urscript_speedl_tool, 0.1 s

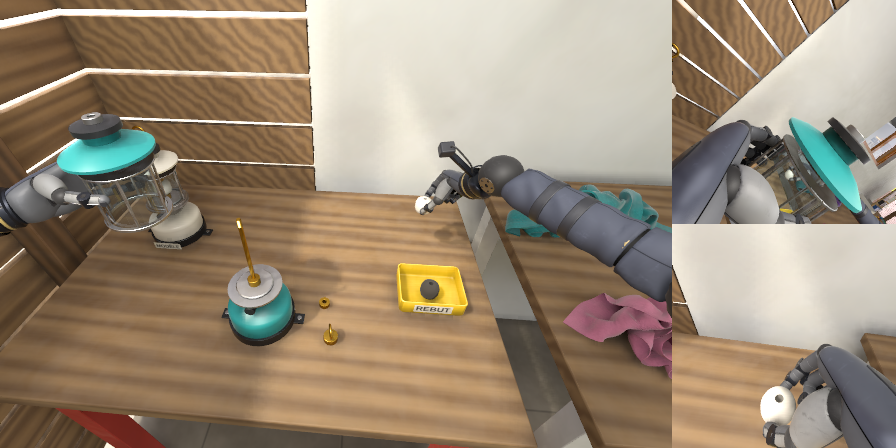R 217 471 618, -48 87 15, 29 0 96, 23, tips 15 20 124, 15 71 125, 7 44 67, -10 41 60, -22 41 53. L -315 258 394, 100 0 -10, -10 6 -99, 73, tips 14 -3 124, 20 -91 125, 4 -91 125, -13 -89 122, -28 -93 108. Base. Head -9 41. Camera 1368, 0 66 75, 100 0 0

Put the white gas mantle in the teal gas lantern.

speedl(in_tool([0.187, -0.148, -0.013, 0.13, -0.05, -0.27]), a=5) # right
rq_move(235) # right
set_thumb([0.000, 0.000, 0.000]) # right
set_index([0.000, 0.000, 0.000]) # right
set_middle([0.000, 0.000, 0.000]) # right
set_ring([0.000, 0.000, 0.000]) # right
set_little([0.000, 0.000, 0.000]) # right
speedl(in_tool([0.000, 0.000, 0.000, 0.00, 0.00, 0.00]), a=5) # left
rq_move(101) # left
set_thumb([0.000, 0.000, 0.000]) # left
set_index([0.000, 0.000, 0.000]) # left
set_middle([0.000, 0.000, 0.000]) # left
set_ring([0.000, 0.000, 0.000]) # left
set_little([0.000, 0.000, 0.000]) # left
set_base([0.000, 0.000, 0.00])
set_head([0.00, 0.00])
